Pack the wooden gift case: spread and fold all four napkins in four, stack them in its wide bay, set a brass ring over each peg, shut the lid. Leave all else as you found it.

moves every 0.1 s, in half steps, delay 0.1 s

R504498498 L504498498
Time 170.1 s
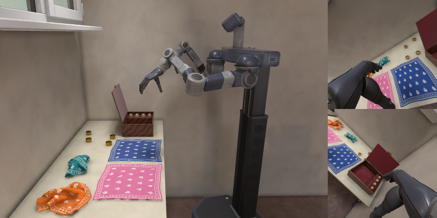C517 R513575737500600500402500482096t515488623i521606624m504606625r487607622l472604602e586582756 L482584615500600500598500518096t515512623i521394624m504394625r487393622l472396602e540561553

B504501497
B514505488
B527509476
B538512467
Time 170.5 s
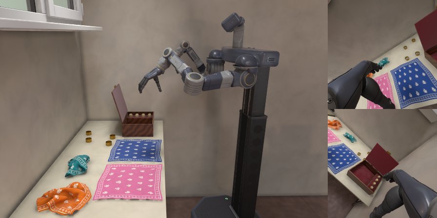C517 R513575738500600499401500485096t515488623i521606624m504606625r487607622l472604602e585582755 L478583618500600500599501515096t515512623i521394624m504394625r487393622l472396602e531561553

B544514463
B544514463
B538512467
B528509475
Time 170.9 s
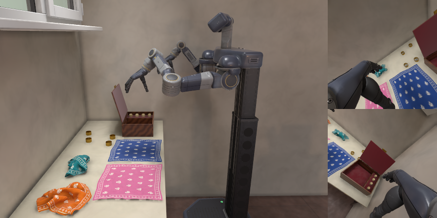C517 R503575740501600500400501497096t515488623i521606624m504606625r487607622l472604602e581582749 L454585624501600500600499503096t515512623i521394624m504394625r487393622l472396602e506561555

B515505486
hold
hold
hold
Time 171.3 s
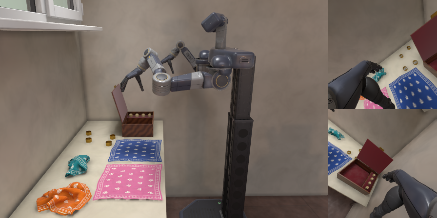C517 R506575741500600500400500499096t515488623i521606624m504606625r487607622l472604602e581582748 L455583627500600500600500501096t515512623i521394624m504394625r487393622l472396602e500561556

hold
hold
hold
hold
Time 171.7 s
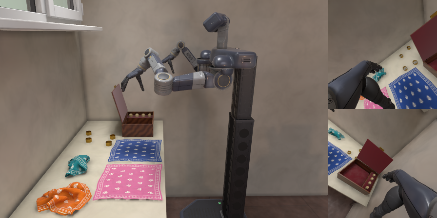C517 R504575741500600500400500498096t515488623i521606624m504606625r487607622l472604602e580582748 L453584626500600500600500501096t515512623i521394624m504394625r487393622l472396602e500561556

hold
hold
hold
R495502487t500508501i500492501m500492500r500492500l500494503 L498506492t500492501i500508501m500508500r500508500l500506503
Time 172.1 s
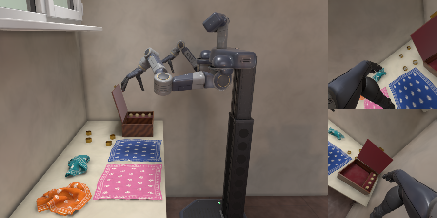C517 R505575741500600500400500499096t515488623i521606624m504606625r487607622l472604602e580582748 L454583626500600500600500501096t515512623i521394624m504394625r487393622l472396602e500561556

R488506473t500512501i500488501m500488500r500488500l500491505 L492512486t500489501i500512501m500512500r500512500l500509505
R484510457t500512501i500487501m500488500r500488500 L490520481t500488501i500513501m500512500r500512500
R479516443t500512500i500489500m500488500r500488500l501494503 L489524476t500488500i500511500m500512500r500512500l501506503
R471520434t500512500i500489500m500488500r500488500l501492503 L489530472t500488500i500512500m500512500r500512500l501508503
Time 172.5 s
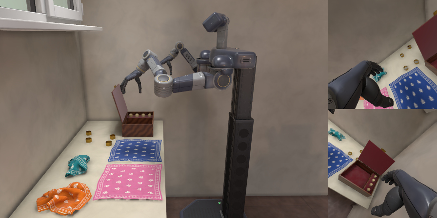C517 R501578733500600500400500499075t515501624i521591626m504593625r488593622l472595607e576583748 L452588623500600500600500501076t515499624i521409626m504407625r488407622l472405607e501564553

R468524428t500513500i500489500m500488500r500488500l501490502e468506499 L486534469t500487500i500511500m500512500r500512500l501510502
R466526428t500512500i500489500m500488500r500488500l500490501e463504499 L483538468t500487500i500511500m500512500r500512500l500510501
R464530429t500511500i500489500m500489500r500489500l500488500e458506498 L483538468t500489500i500510500m500511500r500511500l500512500
R461532428t500508499i500496499m500498499r500495500l500493500 L484540470t500492499i500505499m500502499r500506500
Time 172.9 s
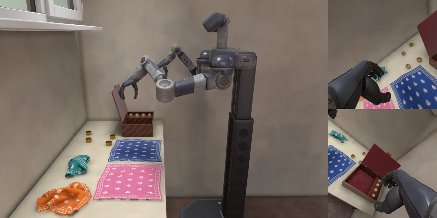C517 R493584718500600500400500498046t515516624i521577626m504578625r488578622l473582609e568585747 L448596617500600500600500501046t515483624i521423626m504422625r488422622l473418609e503570547

R460532430t500499500i500497500m500497500r500497500l500497500 L485540472t500501500i500503500m500502500l500503500
R461534432t500499500i500498500r500498500l500497500 L485540472t500499500i500503500m500501500r500502500l500503500
R461536435t501514498i500490499m500494500 L485540472t501485497i500510498m500507499e512516480
R459538436t500502500i500499500m500498500r500499500 L485540472t500498500i500501500m500503500
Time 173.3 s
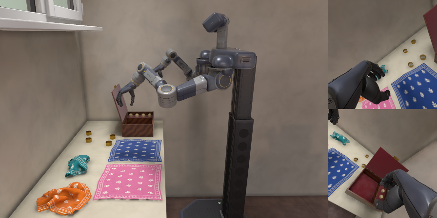C517 R484592703500600500400500498038t515520624i521572625m504574625r488574622l473577609e557586745 L444605611500600500600500501037t515479624i521429625m504426625r488426622l473423609e506575543

R457540437t501510498i500496499m500497499 L486540474t500491499i500504500m500503500
R456540439t499494501i500504501m500501500 L487542475t499507501i500495501m500499501
R455542442501500502500e449508477 L486542478
R453544446e454508477 L486544478t500506501
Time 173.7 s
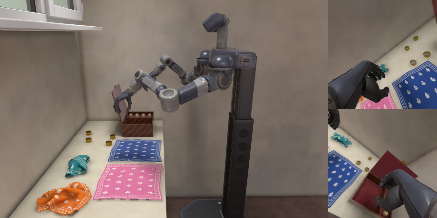C517 R473601690500600500400500499035t515523624i521572626m504573625r488574622l473576609e546589741 L440615606500600500600500501034t515477624i521428625m504427625r488426622l473424609e509579540

R452546449e454510473 L486544478
R451548451t500499500e457514471 L487544480
R450548454e459514470 L488544482
R450548457 L489546483
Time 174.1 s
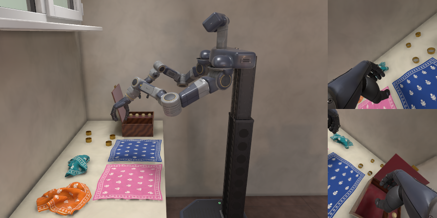C517 R462612679500600500400500498038t515520624i521573626m504574625r488574622l473576609e536591734 L437625602500600500600500501038t515480624i521427625m504427625r488426622l473424609e511584539

R448550458 L487546484
R449552459 L488546486
R448552462 L489548488e506516503
R447554465 L491548487e506514503
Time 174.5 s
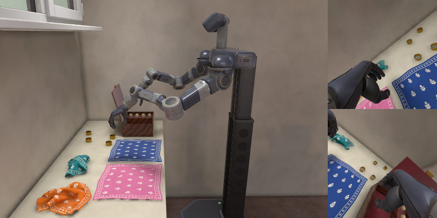C517 R450623670500600500400500498038t515520624i521573626m504574625r488574622l473576609e528594726 L433635599500600500600500501038t515480624i521427625m504427625r488426622l473424609e513588539

R449554468 L491546487e505514504
R450558470 L490548490
R452562474 L490548490
R455564479e477508465 L491548491
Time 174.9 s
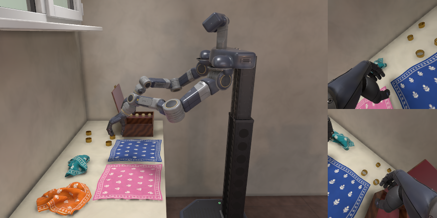C517 R439637664500600500400500498038t515520624i521573626m504574625r488574622l473576609e522597718 L431646596500600500600500501038t515480624i521427625m504427625r488426622l473424609e514592541

R458568484e479506466 L491548491
R462572489e483510464 L494548492
R468574492 L494546492
R475568495 L493544495
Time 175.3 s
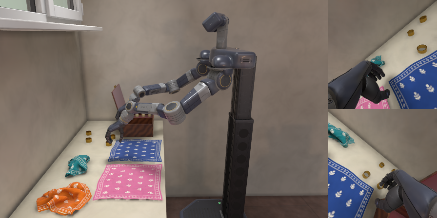C517 R430653661500600500400500498038t515520624i521573626m504574625r488574622l473576609e519599710 L428657594500600500600500501038t515480624i521427625m504427625r488426622l473424609e515595543

R480560497 L494538497
R488546499 L497526499
R494530501 L499518498
R498514501 L501508497
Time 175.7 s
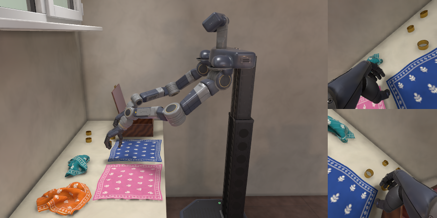C517 R426663660500600500400500498038t515520624i521573626m504574625r488574622l473576609e518601706 L427664594500600500600500501038t515480624i521427625m504427625r488426622l473424609e515598546

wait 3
R502498499
hold
L503496501
hold
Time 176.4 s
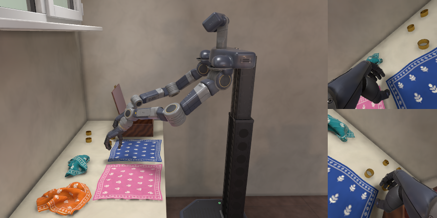C517 R426664660500600500400500499038t515520624i521573626m504574625r488574622l473576609e518602705 L427664594500600500600500501038t515480624i521427625m504427625r488426622l473424609e515598546

hold
hold
R501504502 L501504497
R498510501 L500510496
R496518502 L497518495
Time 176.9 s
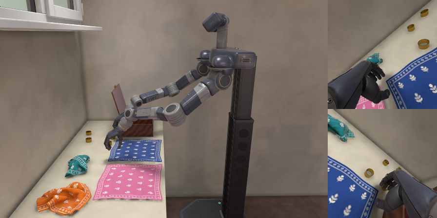C517 R426665660500600500400500498038t515520624i521573626m504574625r488574622l473576609e517602705 L427665593500600500600500501038t515480624i521427625m504427625r488426622l473424609e515598546

R496524505 L496524493
R496530505 L497530495
R496534502 L497534495e495502516
R498536501e493500483 L498536496
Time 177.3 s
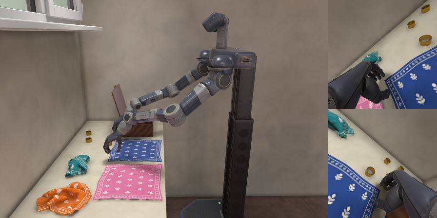C517 R424672661500600500400500498038t515520624i521573626m504574625r488574622l473576609e517603702 L425672592500600500600500501038t515480624i521427625m504427625r488426622l473424609e515599549

R501534502 L499534498
R503530501 L503532501
R504528500 L504526500
R504520498 L504520500
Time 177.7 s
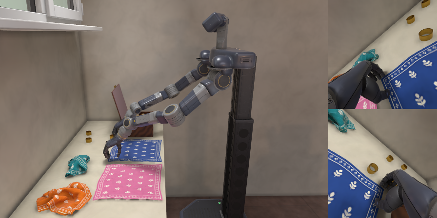C517 R424679661500600500400500499038t515520624i521573626m504574625r488574622l473576609e516604699 L425679592500600500600500501038t515480624i521427625m504427625r488426622l473424609e515601552

R502512499 L503514501
R503506501
hold
hold
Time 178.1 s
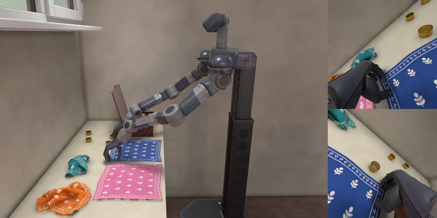C517 R424681661500600500400500499038t515520624i521573626m504574625r488574622l473576609e516604698 L425681592500600500600500501038t515480624i521427625m504427625r488426622l473424609e515602554

L504498498
hold
hold
R504496500 L503498501
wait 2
